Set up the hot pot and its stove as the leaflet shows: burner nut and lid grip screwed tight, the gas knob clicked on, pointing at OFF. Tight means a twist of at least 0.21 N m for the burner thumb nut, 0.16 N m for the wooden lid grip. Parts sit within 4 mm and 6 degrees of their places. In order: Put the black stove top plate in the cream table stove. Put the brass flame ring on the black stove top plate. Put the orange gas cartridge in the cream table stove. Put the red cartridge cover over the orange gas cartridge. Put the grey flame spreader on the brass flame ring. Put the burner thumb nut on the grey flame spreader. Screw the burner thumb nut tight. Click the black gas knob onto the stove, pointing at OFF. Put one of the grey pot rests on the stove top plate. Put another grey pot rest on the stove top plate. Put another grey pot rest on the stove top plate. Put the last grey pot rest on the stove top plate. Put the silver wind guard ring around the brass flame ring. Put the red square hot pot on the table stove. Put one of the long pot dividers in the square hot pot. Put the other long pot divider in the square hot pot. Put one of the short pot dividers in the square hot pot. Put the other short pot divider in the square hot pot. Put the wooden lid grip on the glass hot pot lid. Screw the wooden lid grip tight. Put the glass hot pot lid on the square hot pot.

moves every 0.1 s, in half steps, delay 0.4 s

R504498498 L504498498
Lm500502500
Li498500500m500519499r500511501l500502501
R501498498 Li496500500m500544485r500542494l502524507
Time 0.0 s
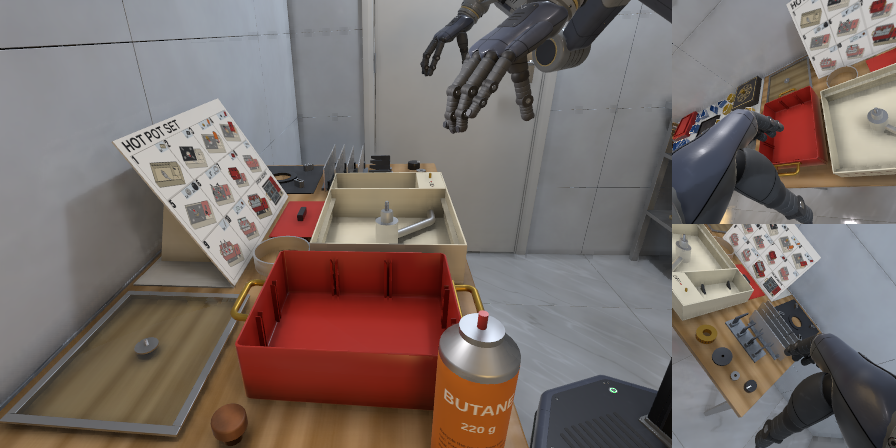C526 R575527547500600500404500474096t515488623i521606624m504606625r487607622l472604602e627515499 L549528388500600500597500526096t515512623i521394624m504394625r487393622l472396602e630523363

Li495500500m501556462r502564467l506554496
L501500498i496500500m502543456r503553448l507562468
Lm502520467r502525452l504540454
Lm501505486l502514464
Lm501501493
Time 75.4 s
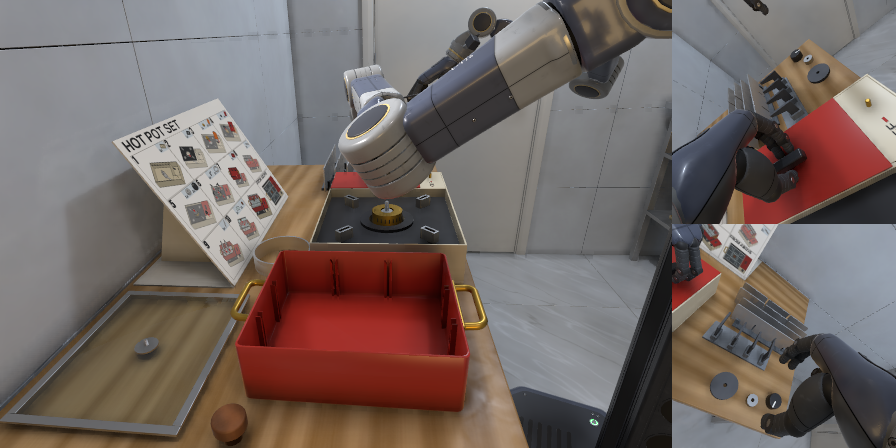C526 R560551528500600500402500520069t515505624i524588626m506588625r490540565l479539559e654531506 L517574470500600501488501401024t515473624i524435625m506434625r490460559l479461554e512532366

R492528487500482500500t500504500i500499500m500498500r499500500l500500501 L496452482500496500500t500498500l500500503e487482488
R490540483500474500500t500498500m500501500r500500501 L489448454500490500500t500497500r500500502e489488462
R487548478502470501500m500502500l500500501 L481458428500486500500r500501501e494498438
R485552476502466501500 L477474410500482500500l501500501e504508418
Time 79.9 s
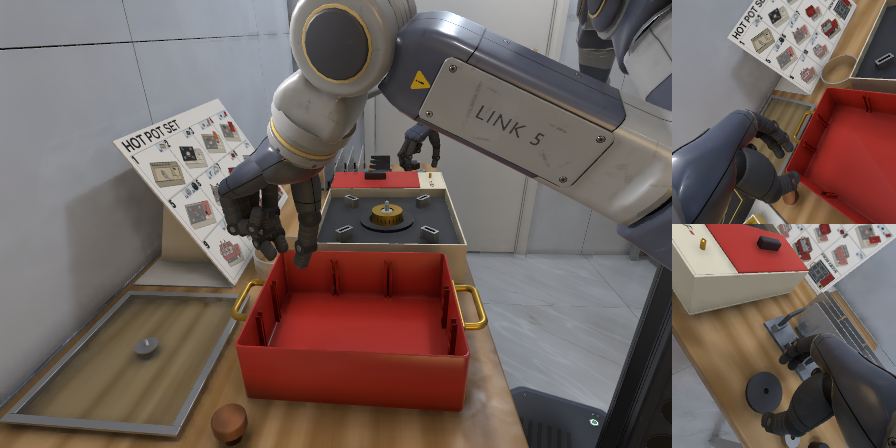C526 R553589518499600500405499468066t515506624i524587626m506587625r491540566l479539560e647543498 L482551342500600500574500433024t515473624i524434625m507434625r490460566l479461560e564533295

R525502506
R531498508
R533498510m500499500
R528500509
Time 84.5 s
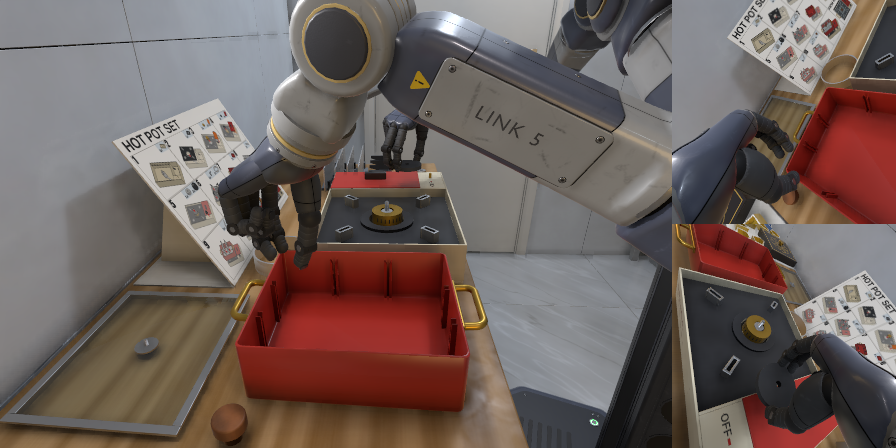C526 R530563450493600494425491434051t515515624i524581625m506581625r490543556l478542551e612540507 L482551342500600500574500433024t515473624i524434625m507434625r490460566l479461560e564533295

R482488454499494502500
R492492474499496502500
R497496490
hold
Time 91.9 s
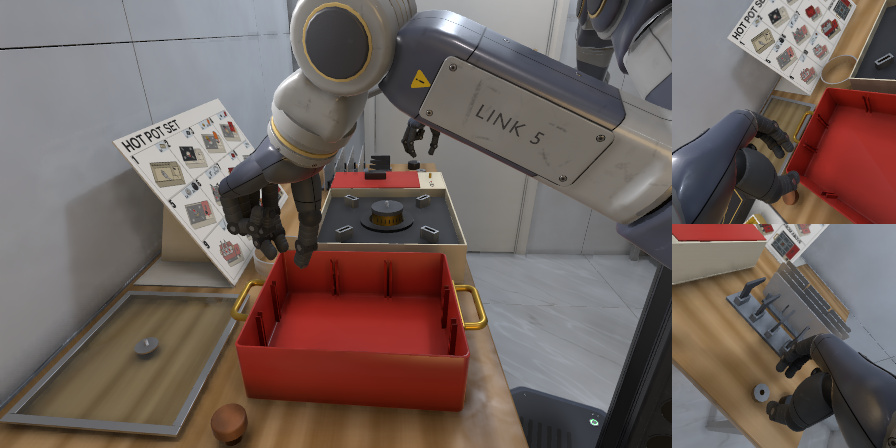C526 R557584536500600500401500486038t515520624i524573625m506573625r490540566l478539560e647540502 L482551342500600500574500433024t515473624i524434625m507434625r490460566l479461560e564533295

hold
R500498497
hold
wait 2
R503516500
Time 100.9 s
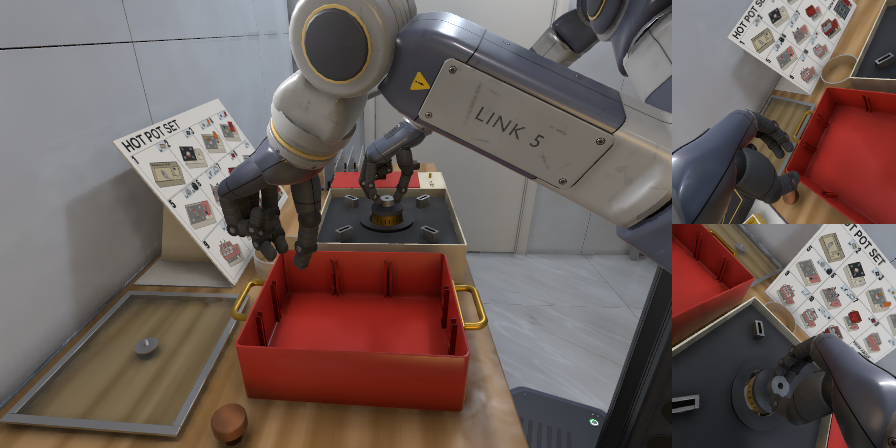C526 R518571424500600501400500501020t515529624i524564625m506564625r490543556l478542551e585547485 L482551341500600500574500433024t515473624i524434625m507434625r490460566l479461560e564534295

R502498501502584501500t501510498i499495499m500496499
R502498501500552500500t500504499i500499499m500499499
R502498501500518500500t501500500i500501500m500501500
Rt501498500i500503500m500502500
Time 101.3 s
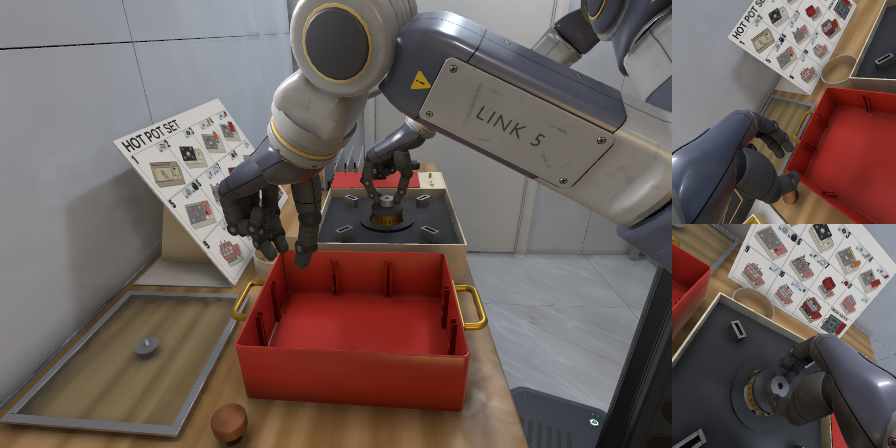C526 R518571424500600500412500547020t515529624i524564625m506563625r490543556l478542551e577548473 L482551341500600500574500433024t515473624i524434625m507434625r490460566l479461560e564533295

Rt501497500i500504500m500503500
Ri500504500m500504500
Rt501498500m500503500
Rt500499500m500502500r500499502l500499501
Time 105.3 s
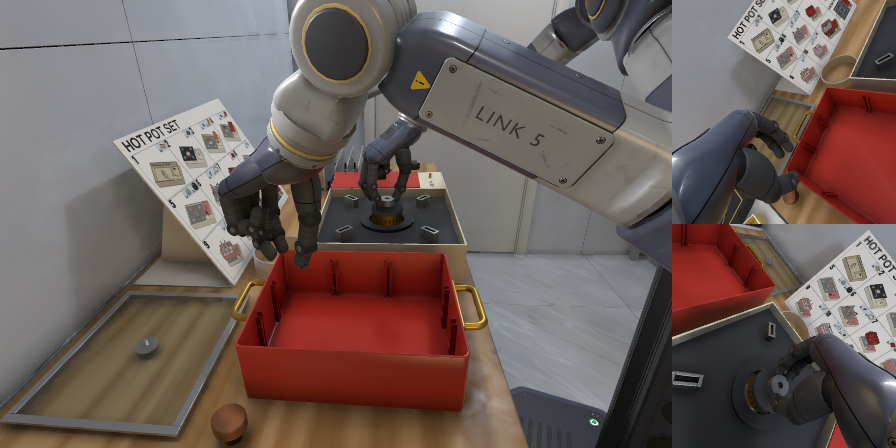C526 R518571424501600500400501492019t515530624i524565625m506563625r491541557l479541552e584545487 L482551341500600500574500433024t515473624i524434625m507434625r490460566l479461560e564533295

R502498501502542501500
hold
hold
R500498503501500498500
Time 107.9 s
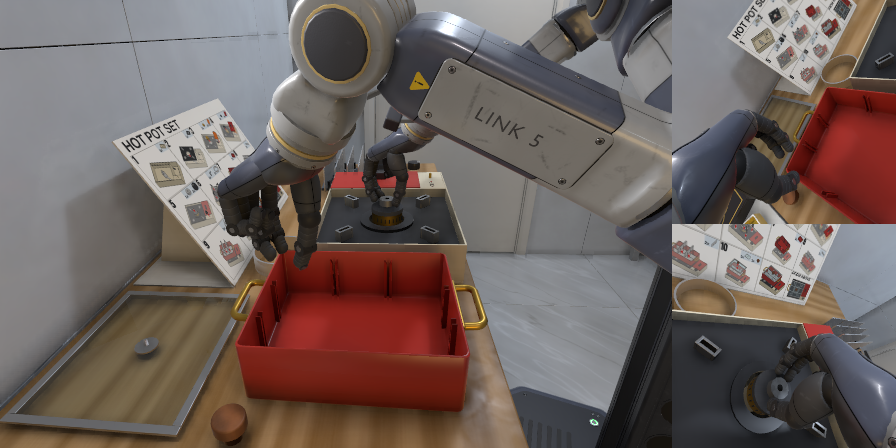C526 R518571424500600500431500572030t515524624i524569625m506568625r490543556l478541551e570542472 L482551341500600500574500433024t515473624i524434625m507434625r490460566l479461560e564534295

R503498500498396499500r500500503l500500503
R503498500499396502500r500500502l500500502e539462577
R503498500497400500500
R503500502498406499500r500500502l500500502
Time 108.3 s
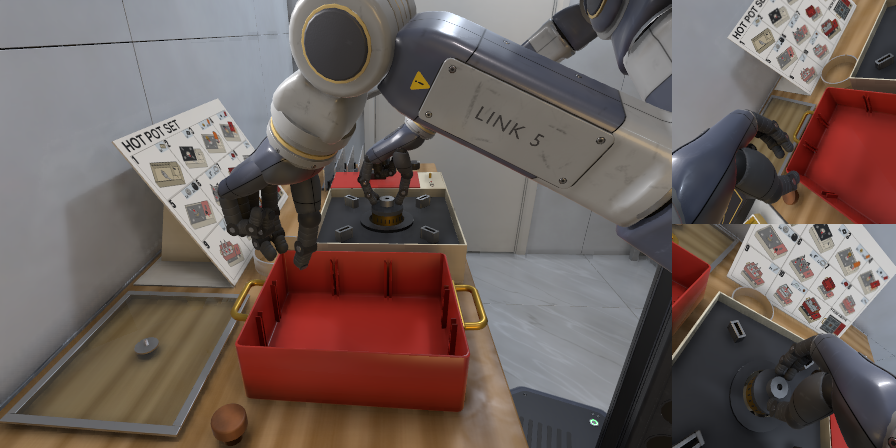C526 R518571424501600501401501512031t515523624i524570625m506569625r490540562l479539557e579540489 L482551342500600500574500433024t515473624i524434625m507434625r490460566l479461560e564534295

R503498502497410500500r500500502
R502496501497412500500
R500496500497412500500
R500498500497410500500
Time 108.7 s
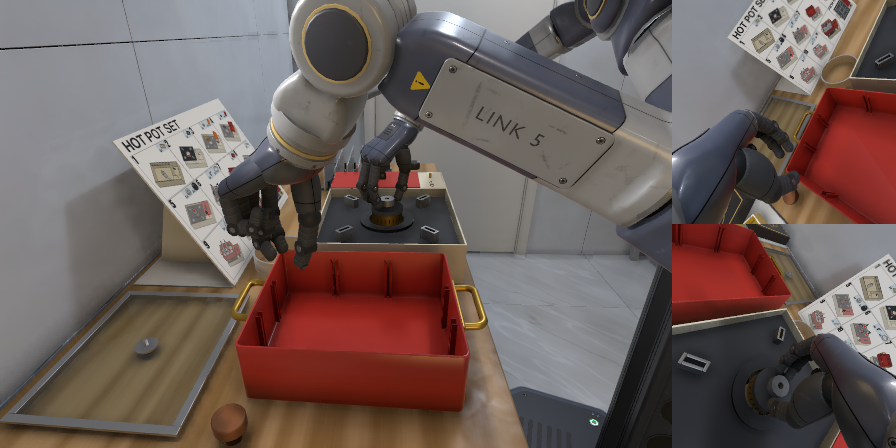C526 R519571424501600502425502434031t515523624i524570625m506570625r490540565l478539559e584530503 L482551341500600500574500433024t515473624i524434625m507434625r490460566l479461560e564534295

R500498500498406499500t500504500i500497500m500497500
R501498498500402500500t500505500i500495500m500495500
R503498500499398502500t500505500i500495500e429470441
R502498501500396500500t500505500i500495500m500495500
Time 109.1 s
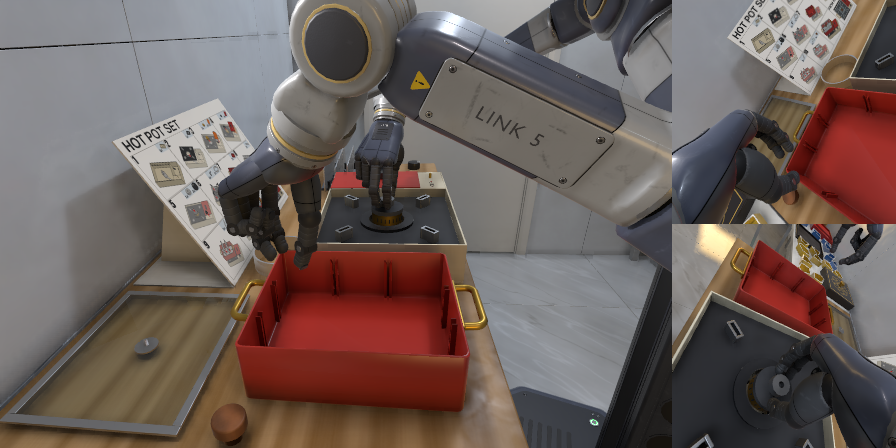C526 R518571425500600501484501401031t515523624i524570625m506569625r490540566l478539560e578524502 L482551341500600500574500433024t515473624i524434625m507434625r490460566l479461560e564534295

R502498501500402500500t499504500i500495500m501500500
R503498500500436500500t499502499i499498499m500499499
R503498502500482500500t500507498i499496499m500497499r500500499l501500498
R505500504500536500500t501513496i499494498m500494498r500500497e522506531
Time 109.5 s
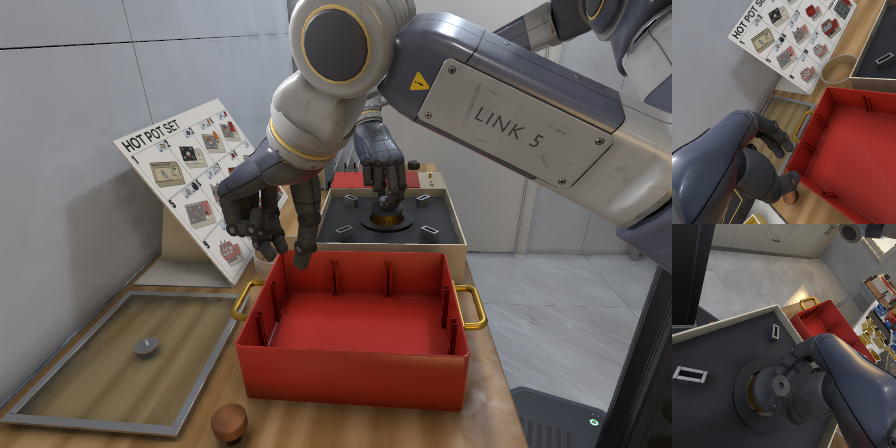C526 R518571424500600500551500414023t516528625i524566626m506566626r490540566l478539560e563519489 L482551341500600500574500433024t515473624i524434625m507434625r490460566l479461560e564534295

R505500504502582501500t501514496i499492498m500494498l501500497
R503498502502600501500t503515496i499492498m500493498r500500497l501500497e566528575
R503498502500604500500r500500497
R503498502499602502500r500500497l501500498
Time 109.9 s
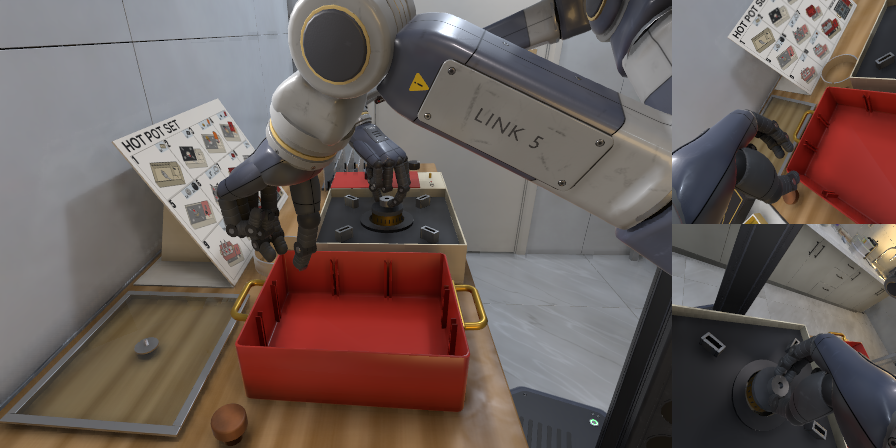C526 R518571424500600500557500418020t514529624i524565626m506564625r490540564l479539558e561517486 L482551341500600500574500433024t515473624i524434625m507434625r490460566l479461560e564534295

R504498501499598502500t504513496r500500497l500500498e561516546
R504500501499596502500e555534524
R503500500499592502500i498491497r500501497l500500498e552566494
R503498500500592500500
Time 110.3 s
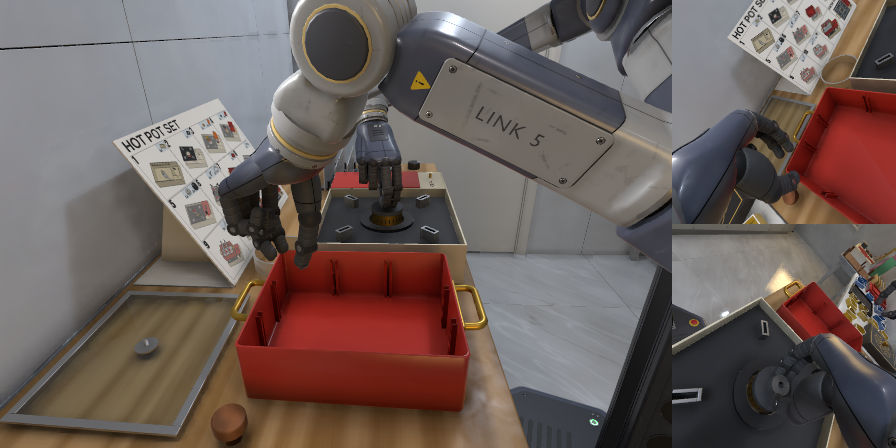C526 R518571425500600501483501401019t514530624i524565626m506564625r490540561l479539555e575523500 L482551341500600500574500433024t515473624i524434625m507434625r490460566l479461560e564534295

R503498500500596500500l500501498
R503500500500598503500
R503498500500600503500r499501498
R500498500500604500500
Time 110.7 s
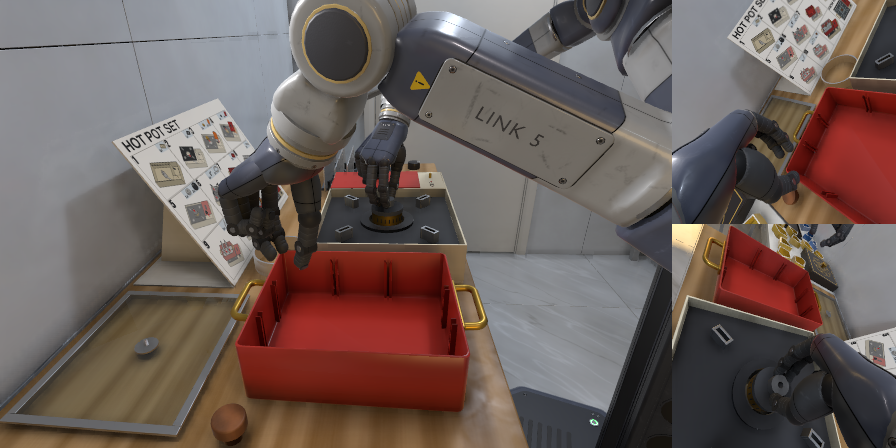C526 R518571424501600501429501430019t515530624i524565625m506563625r491541558l479539553e586533501 L482551341500600500574500433024t515473624i524434625m507434625r490460566l479461560e564533295

R500498500500606500500i499492498l500501499e451520423
R502498501502606501500e442504421
R500498500502606501500t502515496m500495498r500502499l500501499
R500498500502592501500t501510498i499495499m500497499r500501500
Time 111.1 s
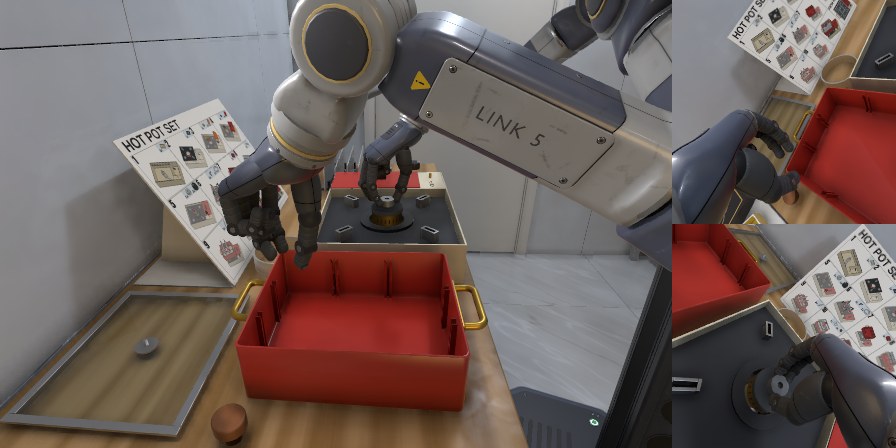C526 R518571424502600500400502508019t516529624i523564625m506562625r490541556l479540552e583543490 L482551341500600500574500433024t515473624i524434625m507434625r490460566l479461560e564534295

R502498501502552504500t501503500i500499500m500499500r500500501
Rt501499500i500502500m500501500r500499500l500499501e488494489
R500498503500504500500t501498500i500503500m500503500r500499500
Rt501497500i500504500m500504500
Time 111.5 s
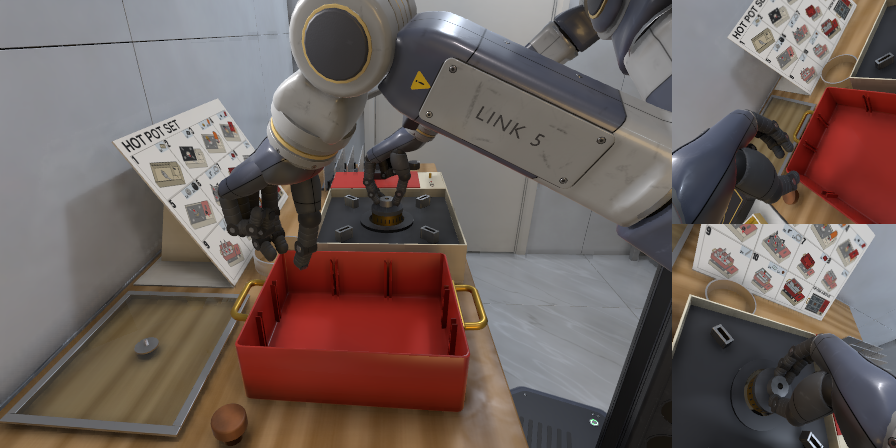C526 R518571424501600500426501568020t515528624i524564625m506562625r490543556l478542551e573544472 L482551341500600500574500433024t515473624i524434625m507434625r490460566l479461560e564533295

Ri500504500m500504500
Rt501498500
Rt501499499
hold
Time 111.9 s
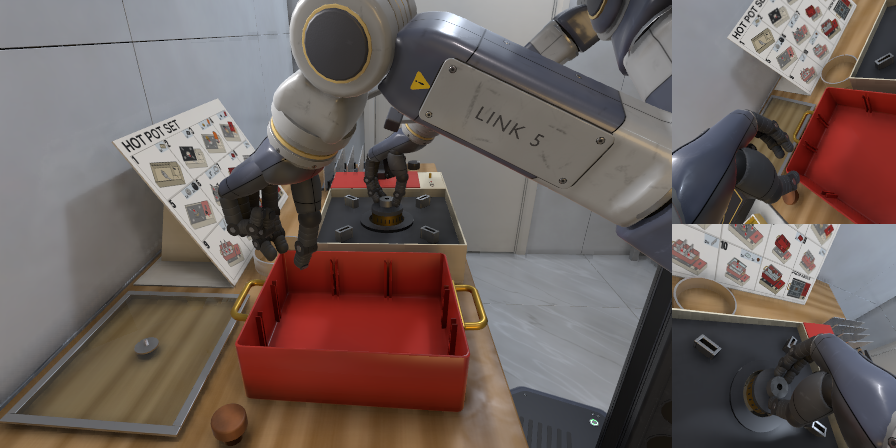C526 R518571425501600500432500573026t515525625i524566625m506565625r490541556l478541552e571543471 L482551342500600500574500433024t515473624i524434625m507434625r490460566l479461560e564534295

Rm500502500r500499502l501500502
R503500500500486500500r500499506l501500503
R503500500500446500500t499500501i500501500m500502500l501499503
R503500502499412502500l501499505e541498578
R505498504499398502500r500500502
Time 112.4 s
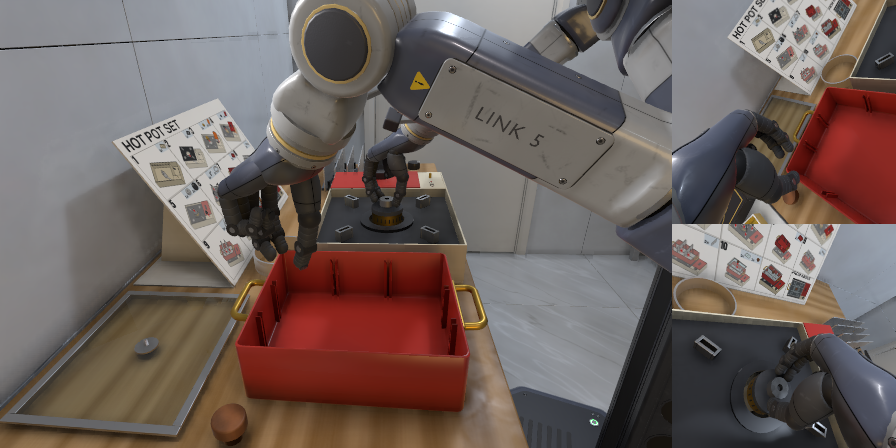C526 R518571424501600500431500572030t516523624i524569625m506568625r490541557l478540553e571543471 L482551341500600500574500433024t515473624i524434625m507434625r490460566l479461560e564534295

R504498501500396500500r500500502l500499504e551484586
R503498500500396500500r500500502l500500502
R503498500498396499500r500500502
R503498500497400500500r500500502e517452560
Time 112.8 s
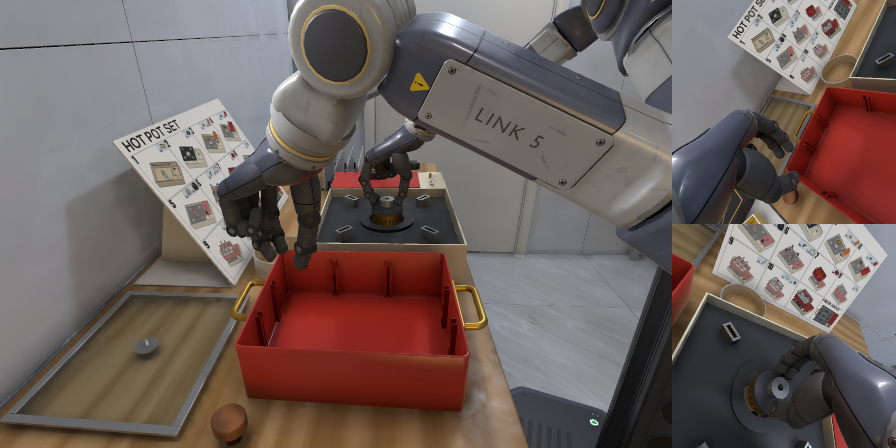C526 R518571425500600501403500524032t515523625i524570625m506570625r490540563l479539557e579543485 L482551341500600500574500433024t515473624i524434625m507434625r490460566l479461560e564534295

R502498501497404500500
R500498503498408499500
R500498503497410500500
R500496500497408500500
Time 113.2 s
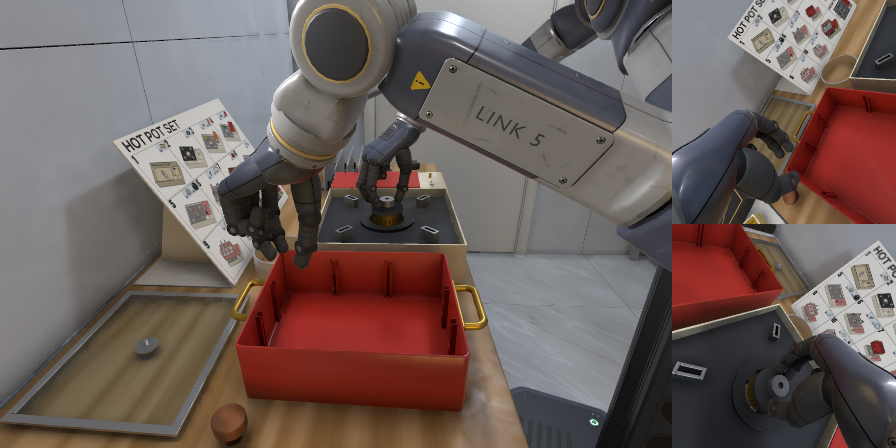C526 R519571424500600502420501441032t515523625i524570625m506570625r490540565l479539559e586535500 L482551341500600500574500433024t515473624i524434625m507434625r490460566l479461560e564534295

R501496498498404499500t500502500i500499500m500499500
R503498500498400499500t500506500i500495500m500495500
R503498500497396500500t500506500
R503498500499396502500t500506500i500495500m500495500e425464433
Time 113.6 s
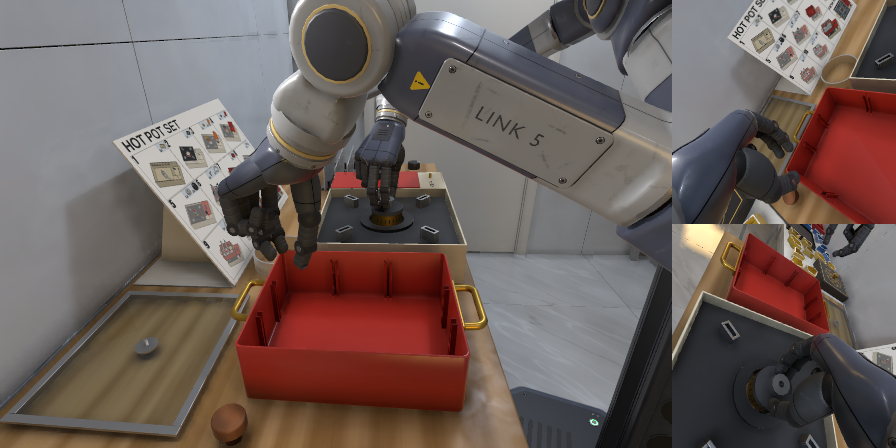C526 R518571425500600501478501403031t515523625i524570625m506570625r490540566l479539559e580527502 L482551341500600500574500433024t515473624i524434625m507434625r490460566l479461560e564534295

R502498501500396500500t500505500i500501500m500501500
R502498501500424500500t500504498i500498499m500498499
R503498500500468500500t500509497i499495499m500495498r500500498l500500498
R504500501502520501500t500515495i499492498m500493497r500500497l501500497e510502517
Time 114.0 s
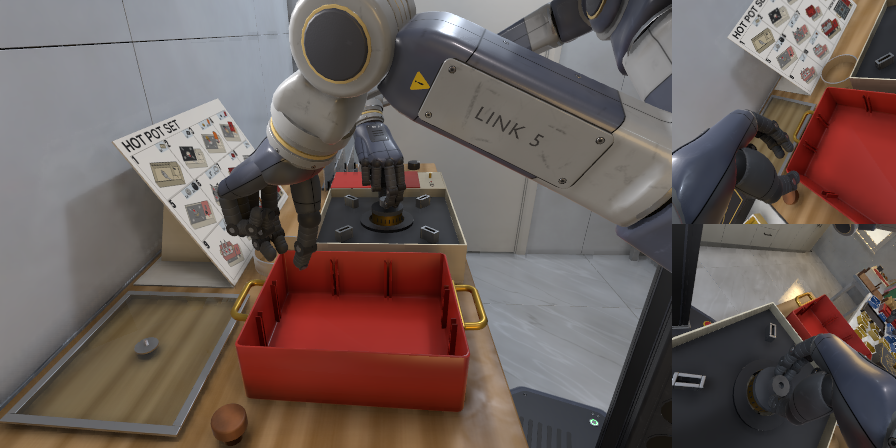C526 R518571424500600500545500411023t515528625i524566625m506566625r490540566l479539559e565521490 L482551341500600500574500433024t515473624i524434625m507434625r490460566l479461560e564534295

R503500502502570501500i499494499
R502500501500598500500t500511497i500497499m499496499r500500497l501501497
R502498501499604502500r500500497e572534567
R502498501500602503500t501510498l500500498
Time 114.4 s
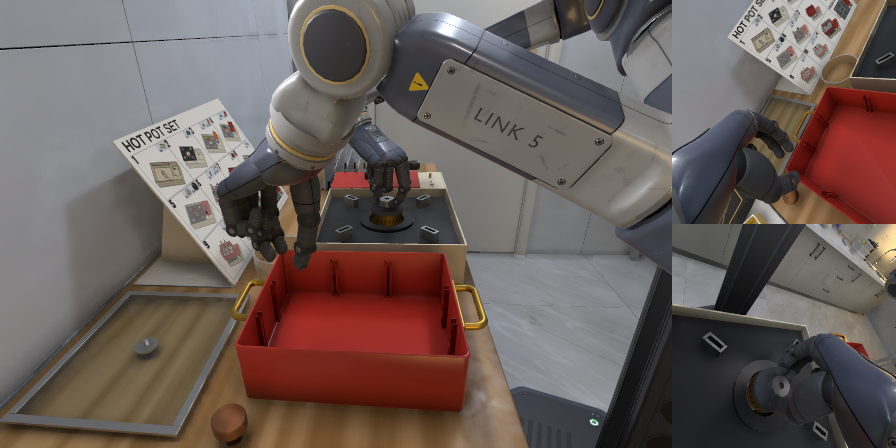C526 R518571424500600500567500426020t516529624i524564625m507565625r490540564l479539558e560518485 L482551341500600500574500433024t515473624i524434625m507434625r490460566l479461560e564534295

R500500500500600500500i499496499m500494498r500500497l500500498
R501500498500598500500t502511497i499494499m500493498l500500498e556534525
R500500500500594500500t501513496r500501497l500501498
R502500501500592500500t501514496m500493498l500501498e532538497
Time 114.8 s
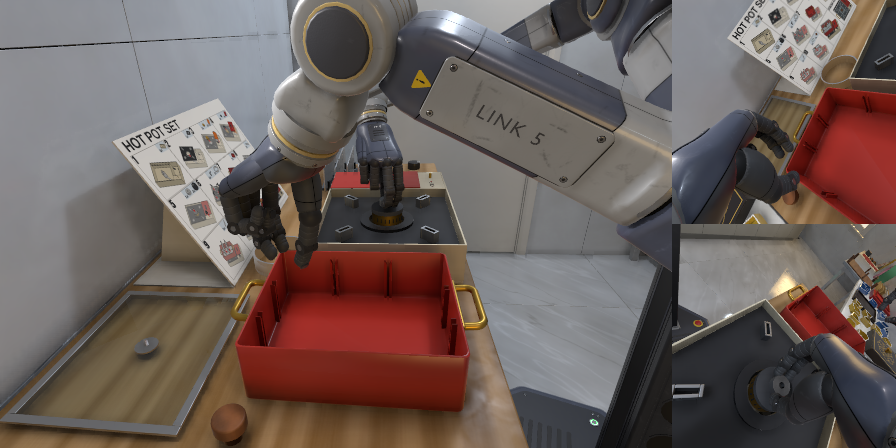C526 R519571425500600501497501400020t515531624i524565625m506566625r490540561l479540555e575525499 L482551342500600500574500433024t515473624i524434625m507434625r490460566l479461560e564533295

R502500501500592500500
R499500502500594500500i498494498r500501499l500501499
R499500502502600501500t502514496l500501499
R500500503502604501500
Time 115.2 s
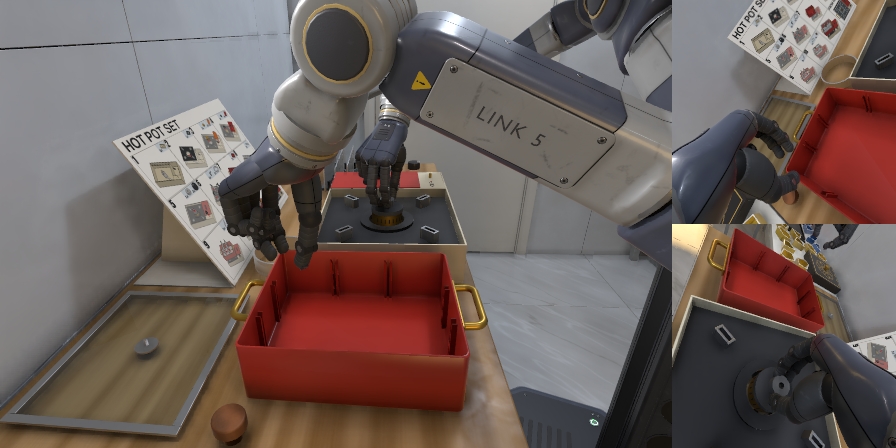C526 R519571424501600500425501434020t516530624i524564625m506565625r490541557l478541552e585533502 L482551341500600500574500433024t515473624i524434625m507434625r490460566l479461560e564534295

R500500503502604501500r499501499e453520427
R499500504503606500500e438500423
R499500504503606500500
R499498504503598500500e451500413
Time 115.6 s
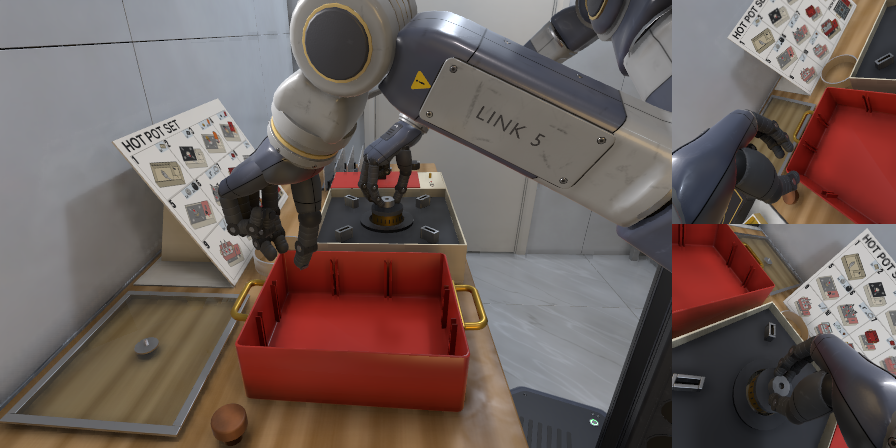C526 R519571424500600499400500494020t516530625i523564625m506565625r490542557l478542551e584543491 L482551341500600500574500433024t515473624i524434625m507434625r490460566l479461560e564534295

R502498504503560500500
R502498504503522500500
hold
hold
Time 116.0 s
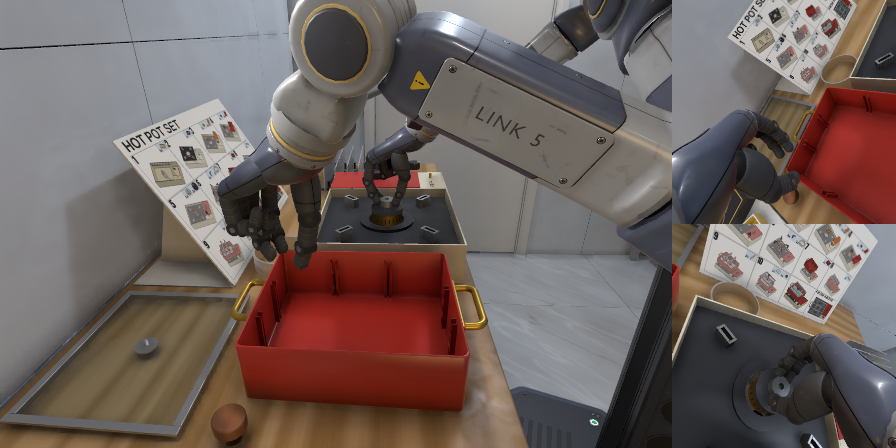C526 R518571424500600499425500566020t516529625i523563625m506564625r490542556l478542551e573544473 L482551341500600500574500433024t515473624i524434625m507434625r490460566l479461560e564534295

R503498502500500500500
hold
hold
hold
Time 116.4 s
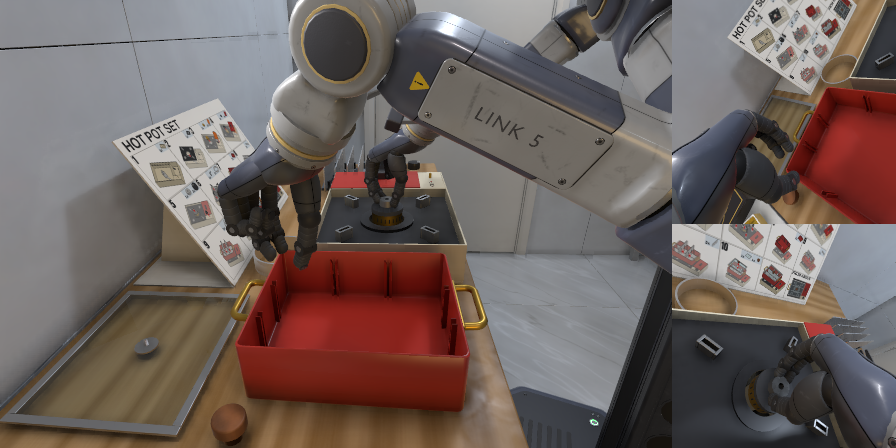C526 R518571424500600500432500573020t517529625i523563625m506564625r490542556l478542551e571543470 L482551341500600500574500433024t515473624i524434625m507434625r490460566l479461560e564534295

R502498501500500500500
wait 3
Rt500514496i500496499m500495498r500501500
Rt500507498i500498499m500498499
R502498504t500499500i500501500m500501500r500499500
R502498504501500498500t500498500i499502500m500502500r500499500
Rt500498500i500503500m500503500
Rt500497500i500504500m500504500
R502500501t500497500m500504500
hold
R503500500500498500500t500498500
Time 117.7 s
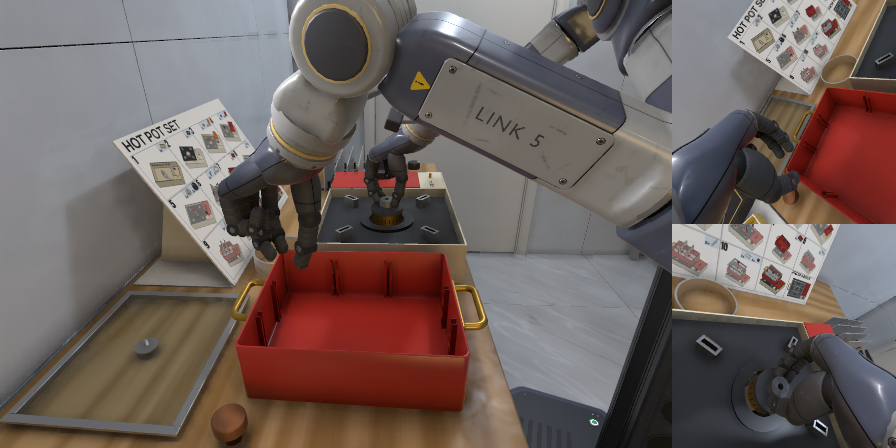C526 R518571424501600500432500573024t517526625i523565625m506566625r490542556l478542551e571543470 L482551341500600500574500433024t515473624i524434625m507434625r490460566l479461560e564534295

R503498500500472500500t499499500i500501500r500498503l500499501
R503498502499430502500r500499506l501498505e532500564
R503500502499404502500t499501499l500498504
R504500501500396500500r500500504l501498506e551488588
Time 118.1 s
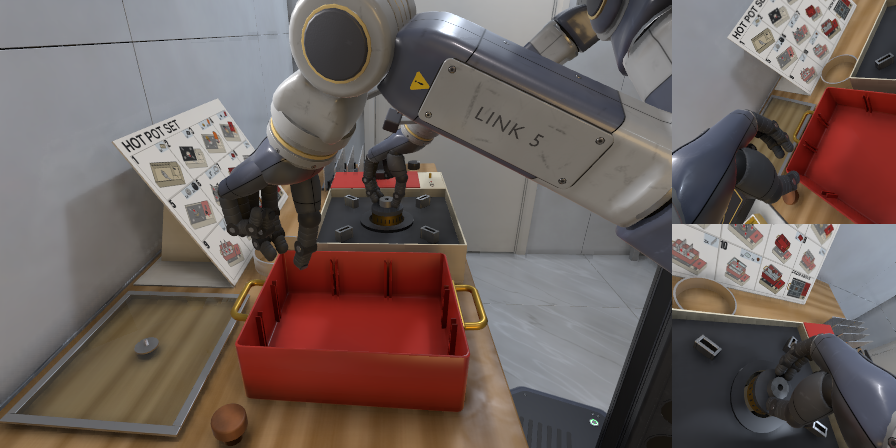C526 R518571424501600500432500573031t516524625i523568625m506570625r490542556l478542551e571543470 L482551341500600500574500433024t515473624i524434625m507434625r490460566l479461560e564534295

R504498501498394499500t499501500r500500502
R503498500498396499500r500500502l501500504e541468578
R503498500499400502500r500500502l500500502
R502498501499404502500r500500502
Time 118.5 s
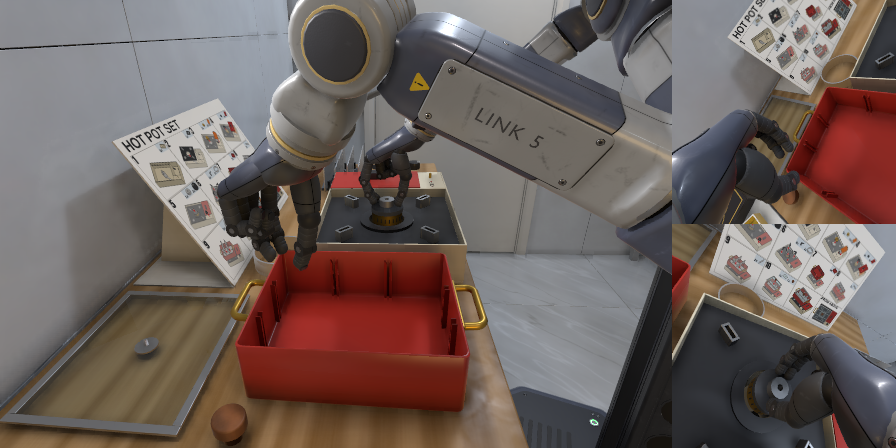C526 R518571424500600501401500516031t516524624i523569625m506570625r490540562l478540556e580542487 L482551342500600500574500433024t515473624i524434625m507434625r490460566l479461560e564534295

R502498501498408499500r500500502
R502498501498410499500
R502498501497410500500
R502498501497406500500
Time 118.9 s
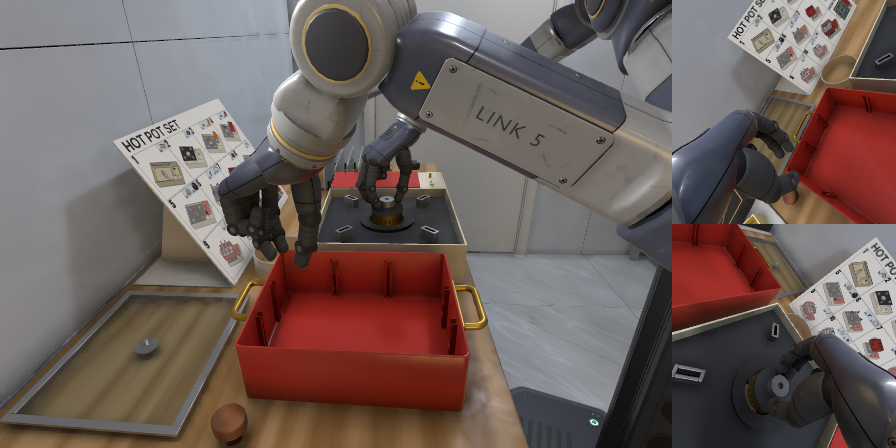C526 R518571424500600502418501443031t515524625i523569625m506570625r490540565l478539559e585534501 L482551341500600500574500433024t515473624i524434625m507434625r490460566l479461560e564534295

R501496498498402499500t500504500i500498501m500497500
R501496498498400499500t500506500i500496501m500495500
R503498500498396499500t500506500i500496500m500495500e426466442
R503500500499396502500t500506500i500494500m500495500
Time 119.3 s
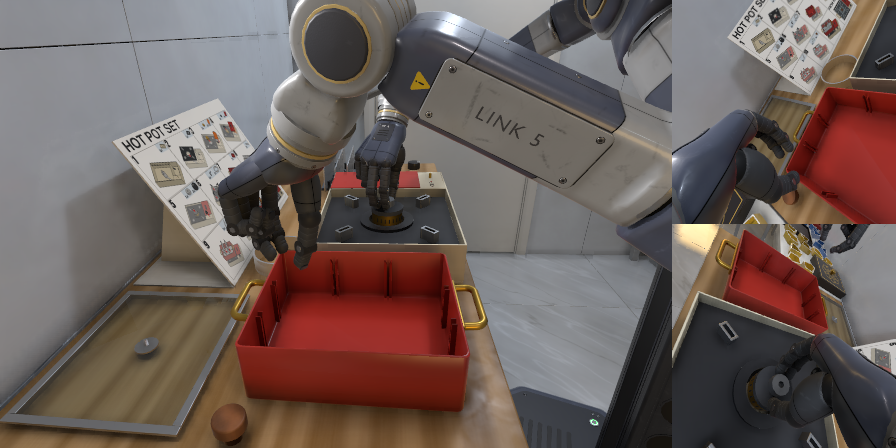C526 R518571425500600501474501403031t515524625i524569625m506570625r490540566l478539559e579527501 L482551341500600500574500433024t515473624i524434625m507434625r490460566l479461560e564534295

R502498501499402502500t500502499i500497499m500499499
R503498502500436500500t500507498i500495499m500497499r500500499l501500499
R503498502500482500500t501513496i499493498m500495498r500500497l501500497
R503500502500536500500t500511497i499494498m500496499e518506529
